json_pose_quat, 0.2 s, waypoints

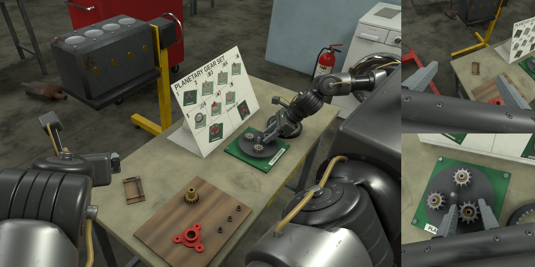R 482 -308 54, 47 33 -82, 58 -81 0, 39. L 491 382 403, 72 -40 -56, -53 -84 -8, 110. Base. Camera 45 527 821, 53 -56 -64, -72 -69 1
{"right": {"position": [0.482, -0.308, 0.054], "rotation": [0.092, -0.908, -0.290, -0.286], "gripper": 0.039}, "left": {"position": [0.491, 0.382, 0.403], "rotation": [0.094, 0.844, -0.264, 0.458], "gripper": 0.110}, "base": [0.000, 0.000, 0.000]}

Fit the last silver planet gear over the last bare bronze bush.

{"right": {"position": [0.481, -0.308, 0.048], "gripper": 0.029}}
